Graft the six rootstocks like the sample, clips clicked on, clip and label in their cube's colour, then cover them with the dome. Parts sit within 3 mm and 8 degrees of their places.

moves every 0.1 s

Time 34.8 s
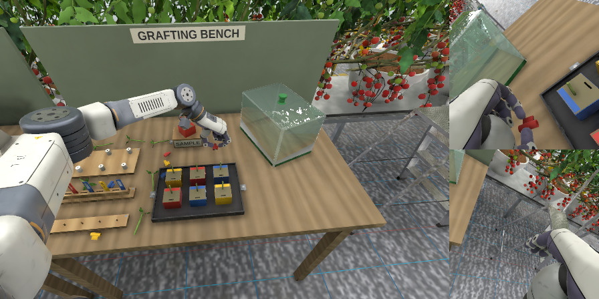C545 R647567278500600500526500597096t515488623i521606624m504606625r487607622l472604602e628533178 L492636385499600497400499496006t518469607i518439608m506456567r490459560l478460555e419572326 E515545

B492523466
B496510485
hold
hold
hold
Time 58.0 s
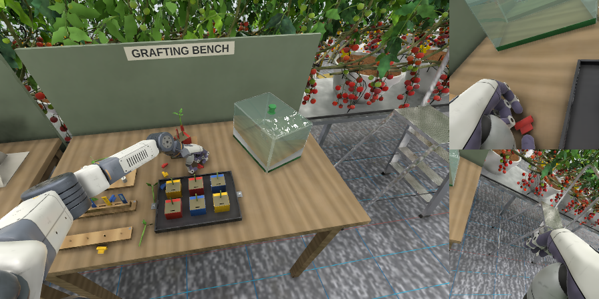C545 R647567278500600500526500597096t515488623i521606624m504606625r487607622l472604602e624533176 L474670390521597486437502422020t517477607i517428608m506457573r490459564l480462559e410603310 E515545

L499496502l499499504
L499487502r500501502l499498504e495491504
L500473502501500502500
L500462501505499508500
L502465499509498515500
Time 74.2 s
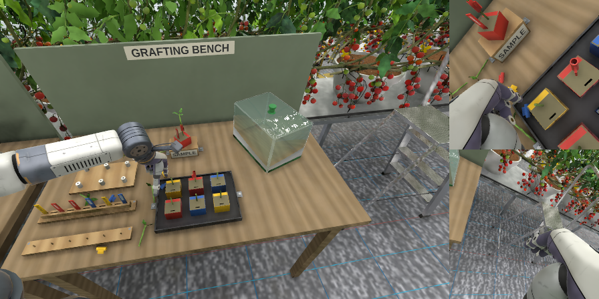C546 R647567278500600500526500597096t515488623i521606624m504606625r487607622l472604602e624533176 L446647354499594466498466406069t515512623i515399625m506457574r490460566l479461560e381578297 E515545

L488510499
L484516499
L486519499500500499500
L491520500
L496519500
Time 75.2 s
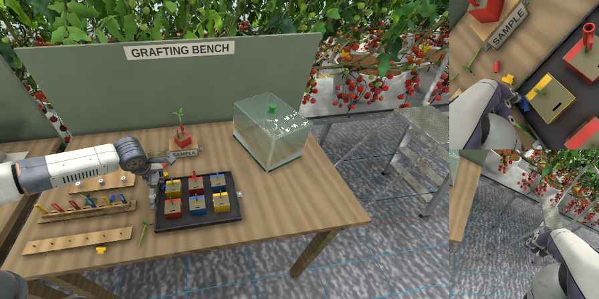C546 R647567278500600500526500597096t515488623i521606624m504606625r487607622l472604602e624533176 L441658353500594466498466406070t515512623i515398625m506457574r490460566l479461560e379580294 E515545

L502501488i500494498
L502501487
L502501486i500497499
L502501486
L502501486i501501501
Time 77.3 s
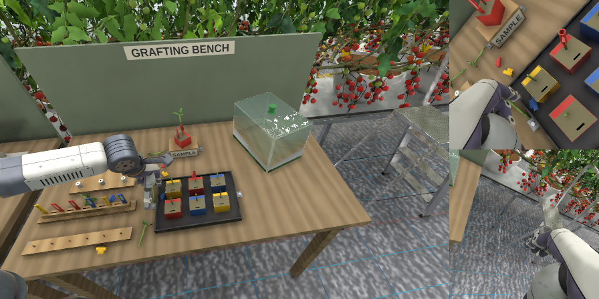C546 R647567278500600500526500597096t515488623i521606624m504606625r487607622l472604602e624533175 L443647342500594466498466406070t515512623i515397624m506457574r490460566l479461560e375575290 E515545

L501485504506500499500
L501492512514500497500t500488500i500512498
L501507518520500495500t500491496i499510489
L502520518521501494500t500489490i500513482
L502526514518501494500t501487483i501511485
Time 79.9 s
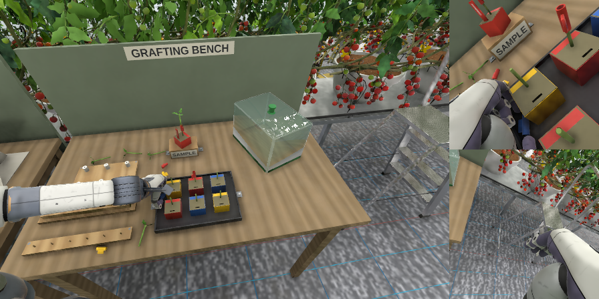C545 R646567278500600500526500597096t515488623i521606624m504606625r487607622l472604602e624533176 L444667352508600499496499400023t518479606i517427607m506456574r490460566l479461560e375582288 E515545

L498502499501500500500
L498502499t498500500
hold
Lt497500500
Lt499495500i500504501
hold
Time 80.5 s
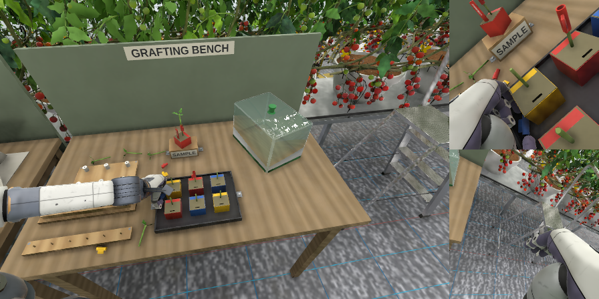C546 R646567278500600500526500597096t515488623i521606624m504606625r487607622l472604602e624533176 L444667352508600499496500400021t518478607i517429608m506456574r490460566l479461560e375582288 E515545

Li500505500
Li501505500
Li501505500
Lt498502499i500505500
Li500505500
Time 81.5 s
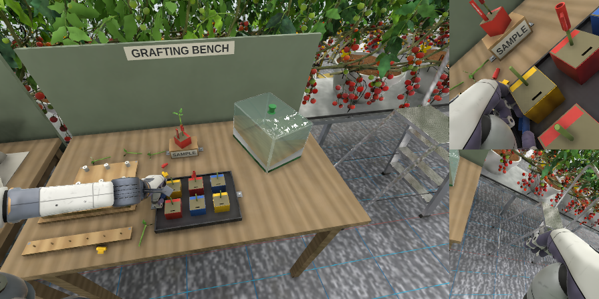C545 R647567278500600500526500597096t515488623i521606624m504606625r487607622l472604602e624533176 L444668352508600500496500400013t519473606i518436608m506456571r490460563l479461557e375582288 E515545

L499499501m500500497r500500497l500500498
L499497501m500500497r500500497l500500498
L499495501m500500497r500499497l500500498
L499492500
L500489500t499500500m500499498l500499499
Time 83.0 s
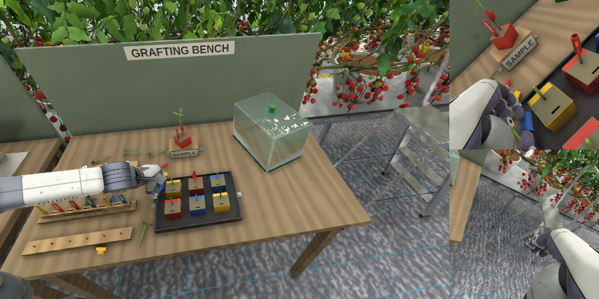C546 R647567278500600500526500597096t515488623i521606624m504606625r487607622l472604602e624533175 L442656355508600498488499401011t517472607i518437608m506456568r490459560l478460554e373576286 E515545

L474494537499521497500
L472500542499521497500e503492509
L475503539499518498500e507496514
L477505535499517498500t501498499i501504498
L478508533500517498500t501497499i501505498m500500499
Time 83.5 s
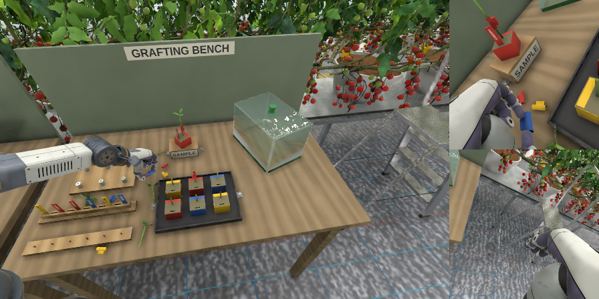C546 R647567278500600500526500597096t515488623i521606624m504606625r487607622l472604602e624533175 L429657373511599493458498409010t518472607i518437608m506456568r490459560l478460554e375573290 E515545

L479511532500517498500m500499498r500499499l501500499
L481514531500517498500t500497498e520528518
L484520526499515498500m500499498r500499498e524535516
L487527518500513498500l500499499e525534515
L493525509500508499500
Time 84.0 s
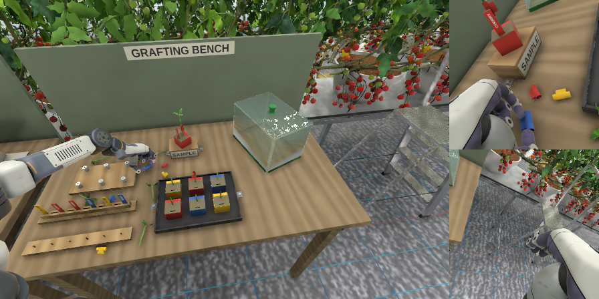C546 R647567278500600500526500597096t515488623i521606624m504606625r487607622l472604602e624533175 L422664384513599489439499421010t519471607i518437608m506455565r490458558l479459553e384586298 E515545

L496520504
L499510501t499498499i501505498
Lt499499499i500504498
Lm500501501r500501501l501501501
Lm500501502r500501502
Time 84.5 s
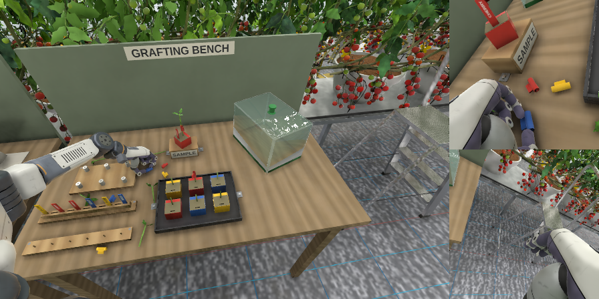C546 R647567278500600500526500597096t515488623i521606624m504606625r487607622l472604602e624533175 L421670385512599489436500423010t519471607i518437608m506456566r490458558l479459553e388589300 E515545

Ll500501502
Li500502499l500500501
Lt500499500i500501500m500499499r500499499l500499499
Lt500502500i500498500
Lt500505501i500496500
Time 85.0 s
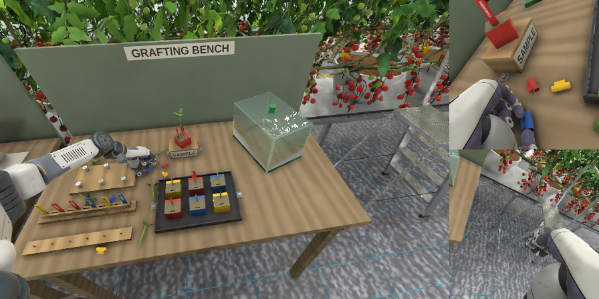C546 R647567278500600500526500597096t515488623i521606624m504606625r487607622l472604602e624533175 L421670385512599489436499423012t519472607i518436609m506455566r490458559l478459553e388589300 E515545

Lt499510500i499489499m500501501r500501501l500501501
Lt498510501i498488499m500501504r500500502l501502503
Lt498506499i499492499m500500505r500499503l500501503
Lt497503500m500500506r500500504l500500503
Lt497502499r500501502l500500503
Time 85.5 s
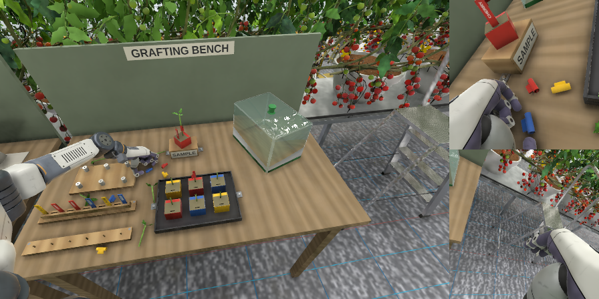C546 R646567278500600500526500597096t515488623i521606624m504606625r487607622l472604602e624533175 L421670385512599489436499423026t518481607i516424607m506456572r490458563l478460557e387589300 E515545

Lr499500502l500500502
Lt497502500m500500501r500500502
Lt497503500m500500501l500500501
L499496500
L499486500r500501501
L499475501500496501500l501501501
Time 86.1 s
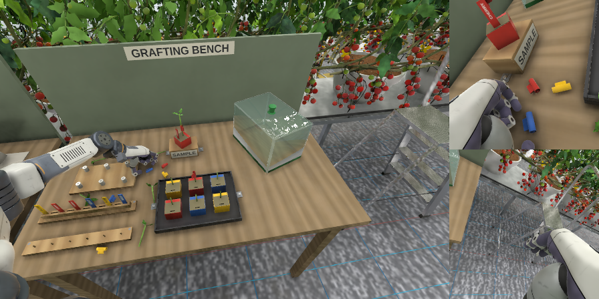C546 R647567278500600500526500597096t515488623i521606624m504606625r487607622l472604602e624533175 L421668385512599489436499423029t514483607i516424607m506456574r490459565l478460559e387588300 E515545

L501468500500487503500t501499500
L501470499500478505500t502499500
L502480498500473506500
L502489499499472506500t501499500
L502496499499470507500e497496498
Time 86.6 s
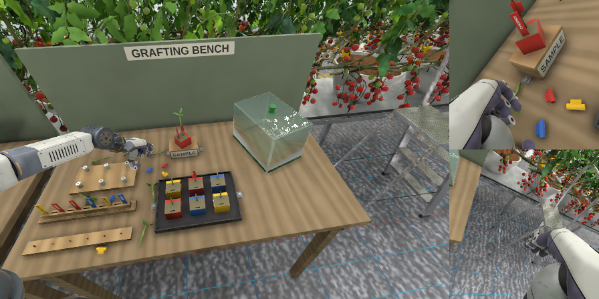C545 R647567278500600500526500597096t515488623i521606624m504606625r487607622l472604602e624533176 L421657385507599492465495407028t516482607i516424607m506456574r490459566l479461560e379577296 E515545

L501498500499468508500e501508498
L501501500500465509500
L501500501500462509500
L501502501500459510500
L501503501500459510500
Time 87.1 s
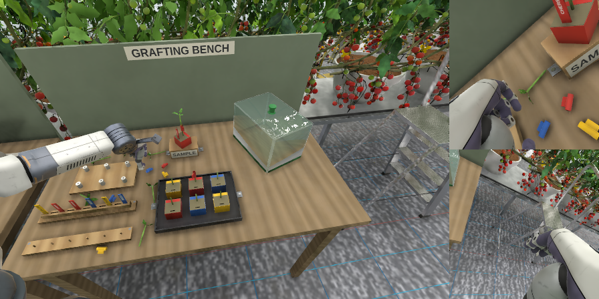C545 R647567278500600500526500597096t515488623i521606624m504606625r487607622l472604602e624533176 L421656385498600492523493403027t516482607i516424607m506456574r490459566l479461560e383582299 E515545

L501504501500461510500
L500503500500465509500
L500503500499471508500
L500503500499477506500
L501503500499484504500
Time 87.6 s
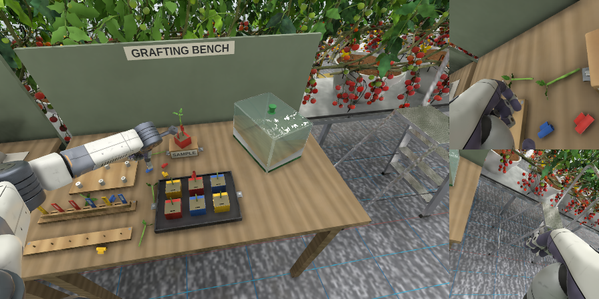C546 R647567278500600500526500597096t515488623i521606624m504606625r487607622l472604602e624533175 L421658385490599489568499426027t516482607i516424607m506456574r490459566l479461560e395590307 E515545

L500502500499491502500
hold
hold
hold
L501501500500501500500i500501500
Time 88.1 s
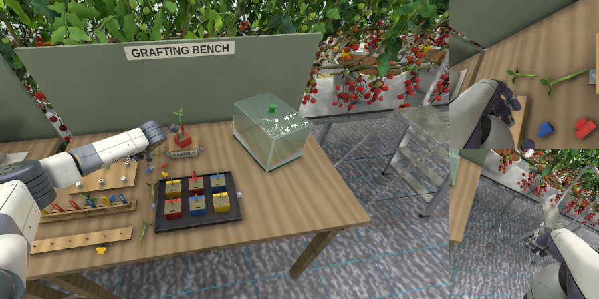C546 R647567278500600500526500597096t515488623i521606624m504606625r487607622l472604602e624533176 L421658385489598487576500435027t516482607i516424607m506456574r490459566l479461560e398591309 E515545

L501507499500505500500t501495500i501505500
L502514498500509501500
L501520498500510501500i500505500
L501522499501507500500i500504500e500503498
L500521499500504500500
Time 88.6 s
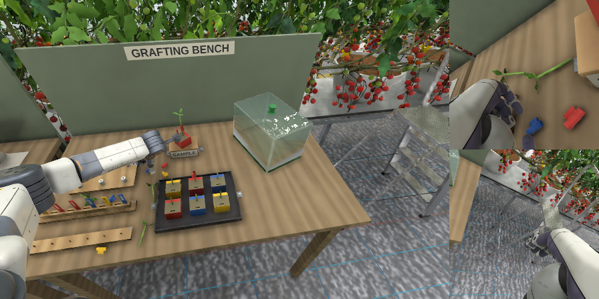C546 R647567278500600500526500597096t515488623i521606624m504606625r487607622l472604602e624533176 L422666384487598489568501426019t517477607i517431607m506456574r490459566l479461560e397593307 E515545

L500516500t499503500i500501500
L500513500t499499499i500503499m500500499r500500499l500500499
L500509500t500497500i500500501m499500500r500500501l500499500
L500505500t500498500i500502500m500500499r500501500l500500499
L500502500t501498500i500499500m500500501r500500501l500500501
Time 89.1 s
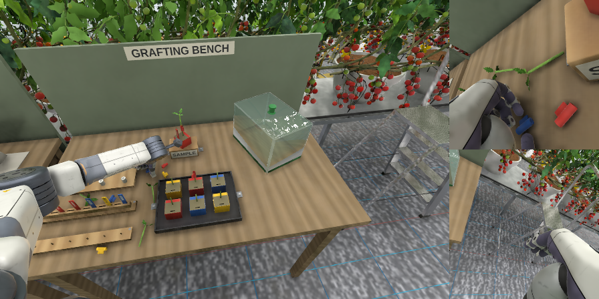C546 R647567278500600500526500597096t515488623i521606624m504606625r487607622l472604602e624533176 L422671384486598488567500426016t517475606i517433607m506456574r490460566l479461559e398594308 E515545

hold
Li500498501
hold
Lt500495500i500504501
Ll500500499
Li500505500
Lt500498500i500505500
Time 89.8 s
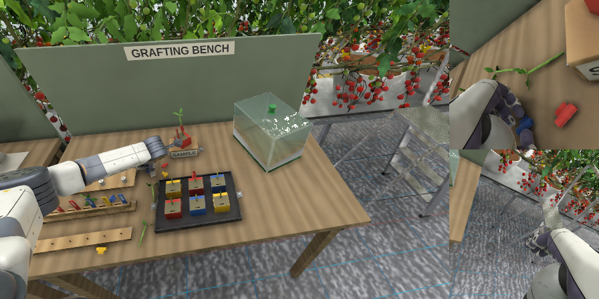C546 R647567278500600500526500597096t515488623i521606624m504606625r487607622l472604602e624533175 L422671384486598489567501426009t517470606i518436607m506456575r490460566l478461559e399594308 E515545

Li500505500
Lt500503500i501504500
Lt500502500i500500501
Lt500498499i500501499m500500498r500500498l501500499
Lt500495499i500503499m500500497r500500497l501500497
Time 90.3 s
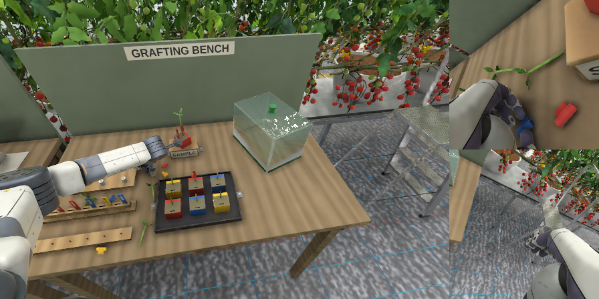C546 R647567278500600500526500597096t515488623i521606624m504606625r487607622l472604602e624533176 L422671384486598488567500426008t517471606i518439607m506456574r490460566l479461559e399594308 E515545

Lm500500497
Lm500500497r500500497l501500497
L500500500i501504499m500500497r500500497
L500499500m500500497l500500498
L500497500m500500497r500500497l500499498
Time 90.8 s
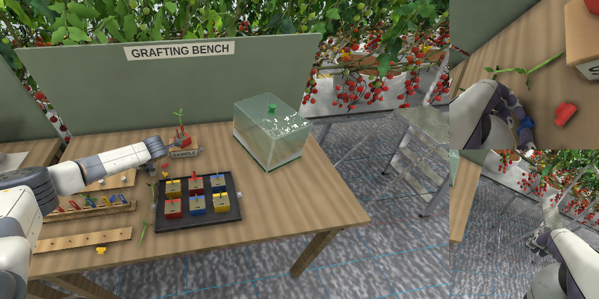C546 R647567278500600500526500597096t515488623i521606624m504606625r487607622l472604602e624533176 L422670384486598488567500426006t517468606i518439608m506456569r490460561l479461555e398594307 E515545

L500495500
L500492500i500505498m500500497r500499498l500499498
L500488500
L500485501
L500485501i501505497m500499499r499499499l500499499
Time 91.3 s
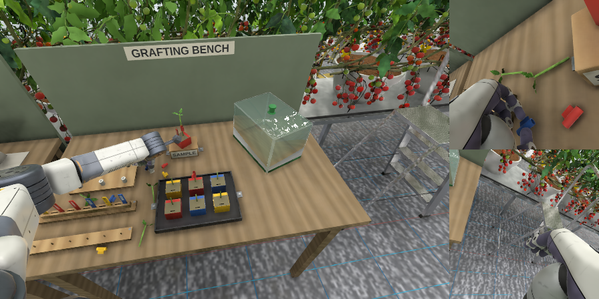C546 R647567278500600500526500597096t515488623i521606624m504606625r487607622l472604602e624533176 L422665384487598488567500426006t518468606i518439608m506456565r491459559l479460552e397593307 E515545

L500486500
L499490500
hold
L500499500
hold
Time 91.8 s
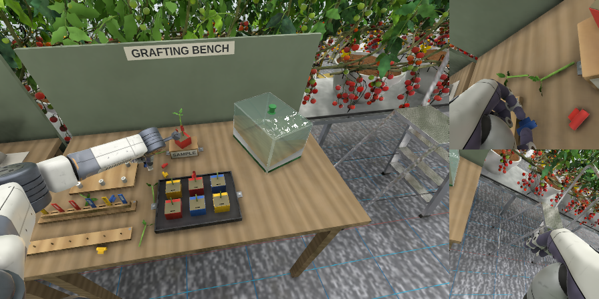C546 R647567278500600500526500597096t515488623i521606624m504606625r487607622l472604602e624533175 L422662384486598488567500426006t518468607i518440608m506455565r490458558l478459552e396591307 E515545

Lt500499499i501503498l500500501
L501499499500500499500m500501502r500500501l500501502
L504491498501502495500
L510483497501506490500t499499499m500501502r500500502
L520478494500512480500m500500502l501500501
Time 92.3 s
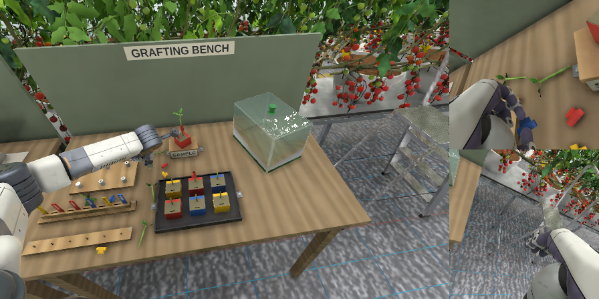C546 R647567278500600500526500597096t515488623i521606624m504606625r487607622l472604602e624533175 L423659384492599490565497424006t518468607i519440608m506456567r490458559l478460554e393589305 E515545

L530477490500517471500
L540476487501521465500
L548477486501523461500e476485480
L555478485501524459500
L558480485500524459500t500498499m500500499
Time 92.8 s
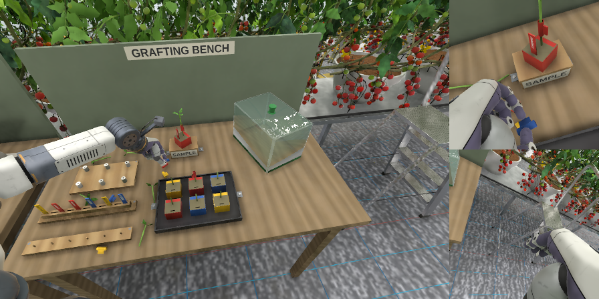C546 R647567278500600500526500597096t515488623i521606624m504606625r487607622l472604602e624533176 L445648378541590484526471408006t518468607i519440608m506456568r490458560l479460554e382583297 E515545

L559482485501523460500i500504498r500500499l500500499
L560484486501523459500m500500498r500500498
L561485486501523459500l500499498
L559487487501523459500m500499498r500499498
L557491488501523460500
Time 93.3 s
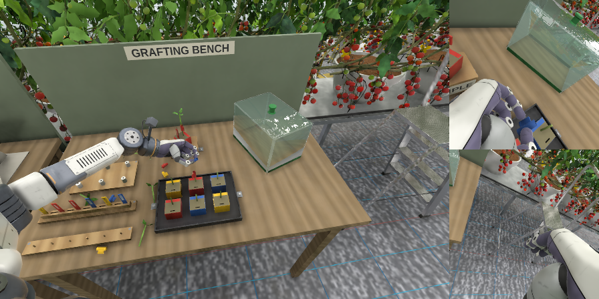C546 R647567278500600500526500597096t515488623i521606624m504606625r487607622l472604602e624533176 L475639370578549460470474408006t518468607i518440607m506456566r490458558l478459553e388596296 E515545

L553496489501522461500
L546502491501520464500
L537507492501517469500t499499499i500503499m500501501r500501501l501501501
L524512495501511479500m500501502
L514515496500507488500r500501502l500501502
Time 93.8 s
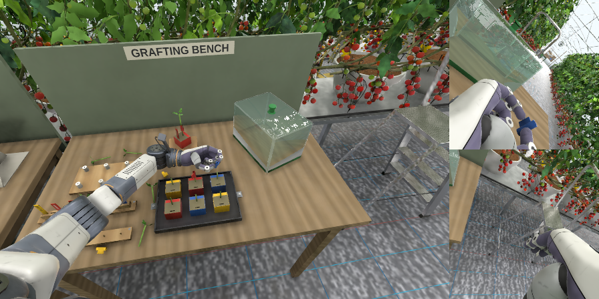C546 R646567278500600500526500597096t515488623i521606624m504606625r487607622l472604602e624533175 L495638364577507437437501423006t518468607i518440608m506456566r490458559l479459553e417616302 E515545

L505511498m500500502
L502505499500501499500
hold
hold
hold
L500504500
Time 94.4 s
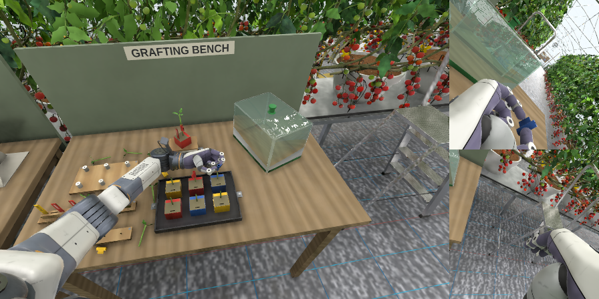C546 R647567278500600500526500597096t515488623i521606624m504606625r487607622l472604602e624533175 L496641364576503435435504424006t517468607i518440608m506456568r490459560l478460554e422617304 E515545

L499507500500500501500
L500508500
L500506500
L500505500502500502500
L500504500504500505500
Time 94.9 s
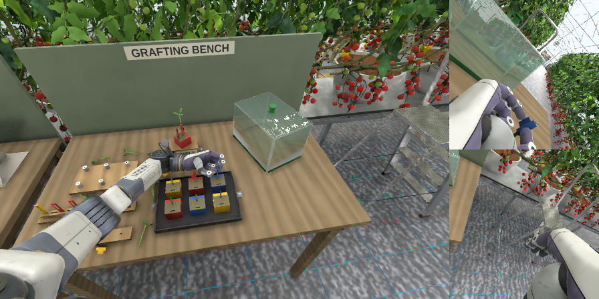C546 R647567278500600500526500597096t515488623i521606624m504606625r487607622l472604602e624533175 L496644364576506435435503424006t517468607i518440608m506456568r490459560l478460554e423617304 E515545

L500503500507500509500
L500503499509500511500
L500502499507500508500
L500501500504500504500
hold
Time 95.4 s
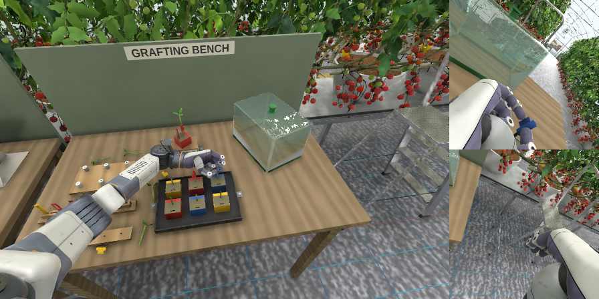C546 R647567278500600500526500597096t515488623i521606624m504606625r487607622l472604602e624533176 L496646364574521436434503425006t518468607i518440608m506456568r490459560l478460554e419615303 E515545

L500500500
hold
hold
Li500502499
Lt501500500i500501500
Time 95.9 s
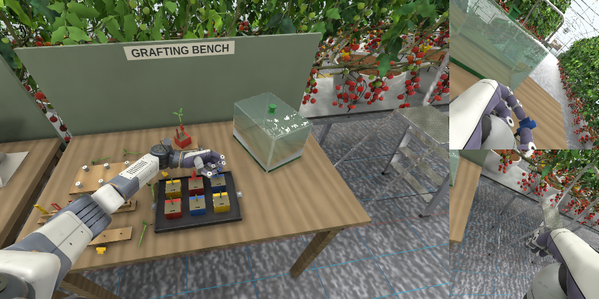C546 R647567278500600500526500597096t515488623i521606624m504606625r487607622l472604602e624533175 L496646364574522436434503425006t518468607i518440608m506456568r490459560l478460554e419615303 E515545

Lt500502500i500498500
Lt500505500i500495500
Lt499507500i499492499m500500502r500500502l500500501
Lt499505500m500500504r500501503l500500502
Lm500500505r500501504l500500503
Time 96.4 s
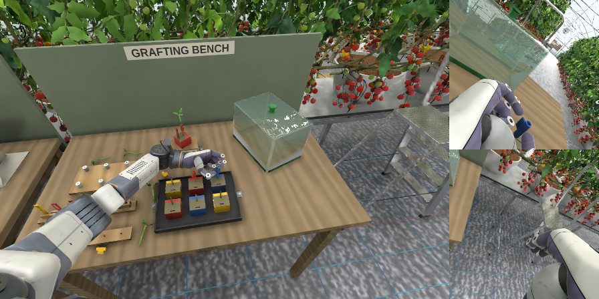C546 R647567278500600500526500597096t515488623i521606624m504606625r487607622l472604602e624533175 L496646364574521436434503425016t517475607i517432607m506456571r490459562l478460556e419615303 E515545

Li500499500r500501503l500500502
L500498500t500499500m500500502r500500502l500500502
L500493500m500500501r500500502
L500490500m500500501l501500501
L500489500
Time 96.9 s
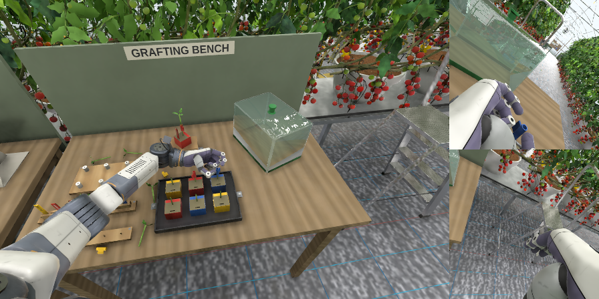C546 R647567278500600500526500597096t515488623i521606624m504606625r487607622l472604602e624533175 L496643364574521436434503425016t517475607i517431607m506456574r490460566l478460558e418615303 E515545

L500491500e494495502
Ll500501501
hold
hold
L495498495
L490497489
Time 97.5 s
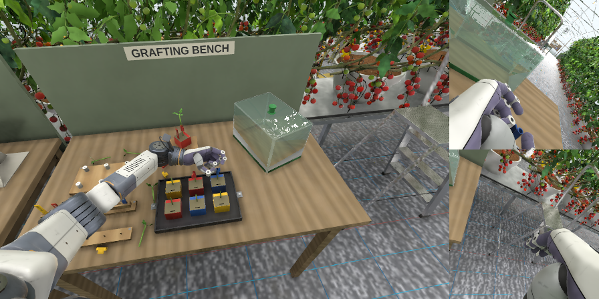C546 R647567278500600500526500597096t515488623i521606624m504606625r487607622l472604602e624533175 L496641364574521436434503425016t517474607i517431607m506456574r490460566l478461559e415614303 E515545

L486499486
L488502487
L492505493
L498507497
L500507500
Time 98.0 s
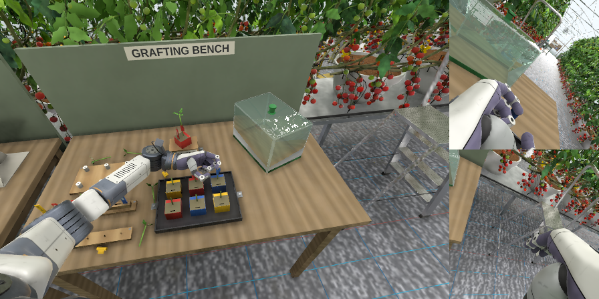C546 R647567278500600500526500597096t515488623i521606624m504606625r487607622l472604602e625533176 L492642359574522436434503425016t517474607i517431607m506456574r490460566l478461559e410615299 E515545

L501507500
L500508500
L500509500t499500500
L500510500i499499501
L500511500
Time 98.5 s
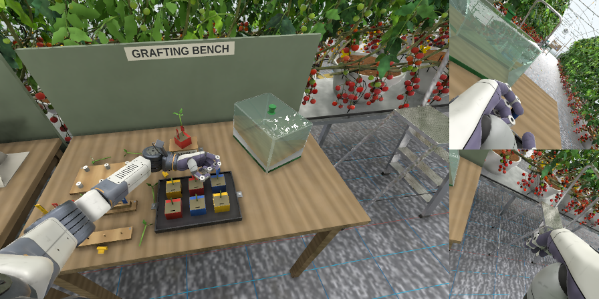C545 R647567278500600500526500597096t515488623i521606624m504606625r487607622l472604602e624533176 L492643360574522437434504425016t519475607i518432607m506456574r490460566l478461559e411615300 E515545

hold
L499509500t497500499i498499502
L499503500
L501495501i498498502
L506493506i498498502
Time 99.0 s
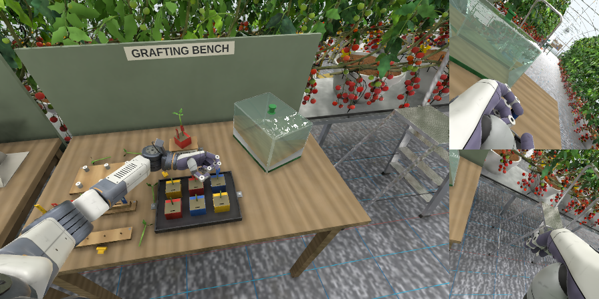C546 R647567278500600500526500597096t515488623i521606624m504606625r487607622l472604602e624533175 L492642359574522437434503425017t516475606i517431609m506456574r490460566l478461559e410615299 E515545

L511493511i498499501
L513498513i500501499
L511501511t501500500
L507503507t501500501
hold
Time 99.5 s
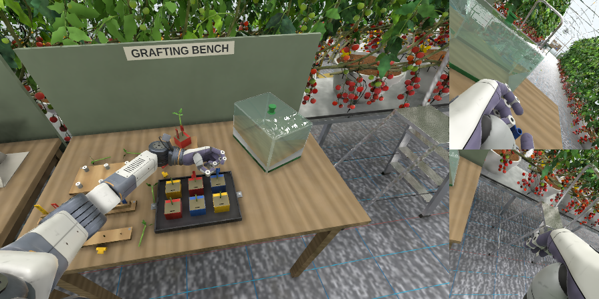C546 R646567278500600500526500597096t515488623i521606624m504606625r487607622l472604602e624533175 L496642364574521436434503425016t516475606i517431608m506456574r490460566l478461559e416614303 E515545

hold
hold
hold
L492491505503501503500
L482484510507502507500
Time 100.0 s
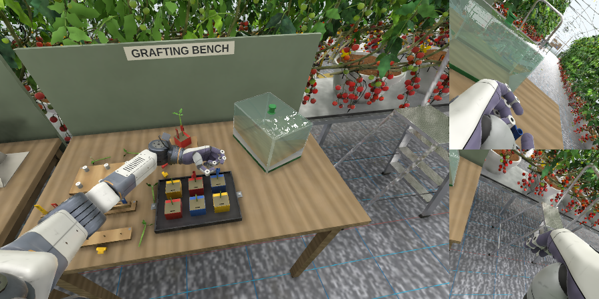C546 R646567278500600500526500597096t515488623i521606624m504606625r487607622l472604602e624533175 L495640365573524436434503425016t517475607i517431608m506456574r490460566l478461559e416614303 E515545

L467482515517503515500e472473509
L456489515525504522500
L447496515531505528500
L444504514533506530500
L442511513534506531500
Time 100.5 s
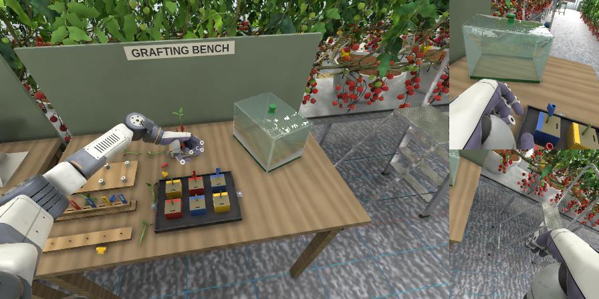C546 R647567278500600500526500597096t515488623i521606624m504606625r487607622l472604602e624533176 L471639372548575454426507433016t517475607i517431608m506456574r490460566l478461559e401600305 E515545

L442516512535506530500
L443520510535506531500e465477481
L447523508534506530500e468479479
L456525506531505527500
L467527505526505523500
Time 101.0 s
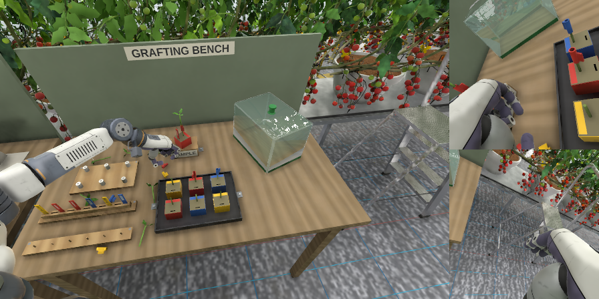C546 R647567278500600500526500597096t515488623i521606624m504606625r487607622l472604602e624533176 L445651379502600502418503443016t517475607i517431608m506456574r490460566l478461559e385590297 E515545

L480527503517503516500
L490524502510502509500
L496515501
hold
hold
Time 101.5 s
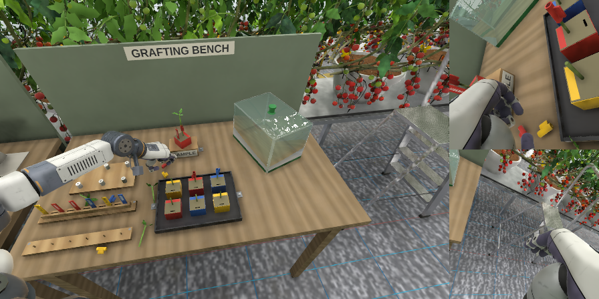C546 R647567278500600500526500597096t515488623i521606624m504606625r487607622l472604602e624533175 L440658380491598515416500446016t517475607i517431608m506456574r490460566l478461559e383591293 E515545

hold
L501507499500499501500
L500515499
L500521499500499501500
L500522500500499500500
L500521500
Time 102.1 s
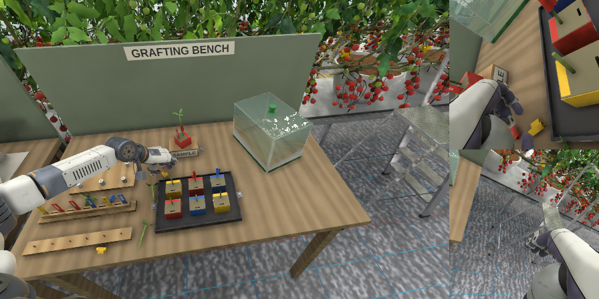C546 R647567278500600500526500597096t515488623i521606624m504606625r487607622l472604602e624533175 L440665380490598515417499445016t517475607i517431608m506456574r490460566l478461559e385594293 E515545

L500517500
L500513500
L500509500
hold
L500502500
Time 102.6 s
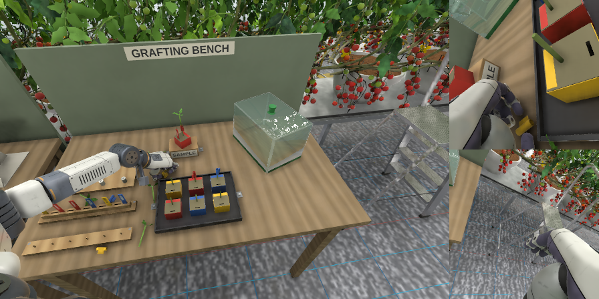C546 R647567278500600500526500597096t515488623i521606624m504606625r487607622l472604602e624533176 L440671380490598515417500444016t517475607i517432608m506456574r490460566l478461559e386596294 E515545

hold
hold
Lt501495500i501505500
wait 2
Li500504501
Lt500499500i500504501
